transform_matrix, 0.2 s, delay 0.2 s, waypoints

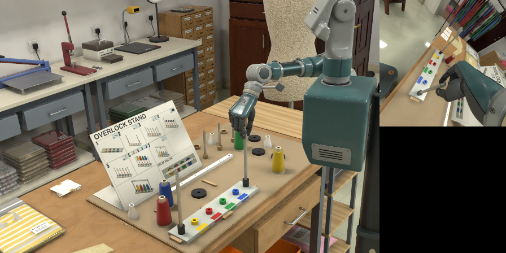R 379 -147 244, 1 0 -100, 26 97 1, 7, tips 16 30 125, 17 59 126, 7 44 69, -10 41 62, -22 40 56. Base. Camera -174 1250 941, 44 -80 -40, -89 -46 -6
matrix: -0.967 0.256 0.007 0.379 0.256 0.967 0.004 -0.147 -0.006 0.006 -1.000 0.244; gripper: 0.007; thumb: 0.016 0.030 0.125; index: 0.017 0.059 0.126; middle: 0.007 0.044 0.069; ring: -0.010 0.041 0.062; little: -0.022 0.040 0.056
base: 0.000 0.000 0.000

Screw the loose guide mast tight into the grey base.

matrix: -0.966 0.256 0.021 0.379 0.256 0.967 0.000 -0.147 -0.020 0.005 -1.000 0.244; gripper: 0.000; thumb: 0.009 0.042 0.124; index: 0.025 0.047 0.124; middle: 0.007 0.044 0.068; ring: -0.010 0.041 0.061; little: -0.021 0.040 0.055
